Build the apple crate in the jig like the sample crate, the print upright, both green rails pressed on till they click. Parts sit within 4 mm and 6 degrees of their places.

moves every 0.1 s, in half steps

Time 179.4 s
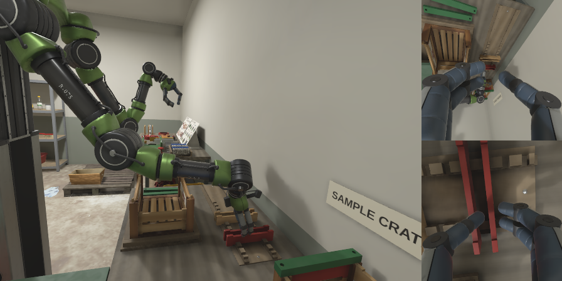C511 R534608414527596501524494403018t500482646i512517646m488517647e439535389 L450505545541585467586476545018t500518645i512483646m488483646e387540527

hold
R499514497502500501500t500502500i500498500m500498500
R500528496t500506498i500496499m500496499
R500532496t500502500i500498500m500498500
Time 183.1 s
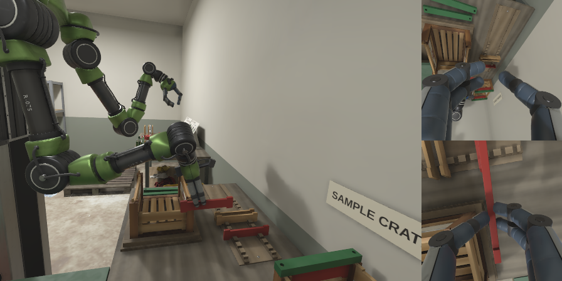C511 R492580410531595500517495402002t500490644i512510647m488510646e395552385 L450505545541585467586476545018t500518645i512483646m488483646e387540527

R377460508497502496500
R376466514497500496500
R378472517497498496500
R388482521498494499500
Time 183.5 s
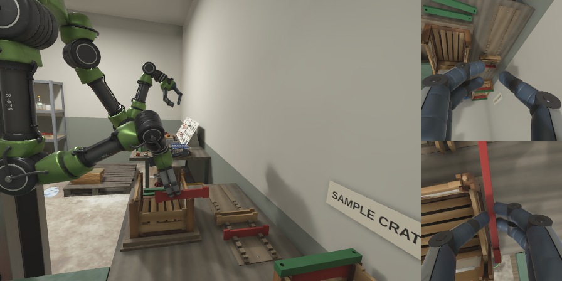C511 R471574412533594499516493402002t500490644i512510647m488510646e376553382 L450505545541585466586476545018t500518645i512483646m488483646e387540527

R402494521496492503500
R429508518495490504500
R457516513494490506500
R479514505497492505500
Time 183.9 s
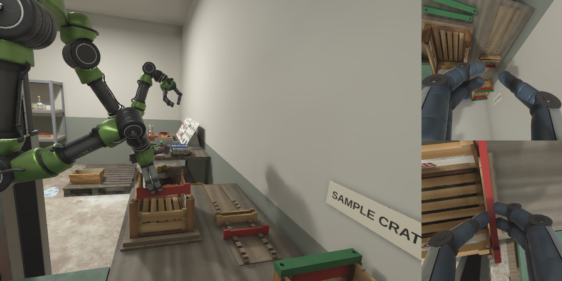C511 R457575415532595498521490403002t500490644i512510647m488510646e365551379 L450505545541585467586476545018t500518645i512483646m488483646e387540527

R493508501
hold
hold
hold
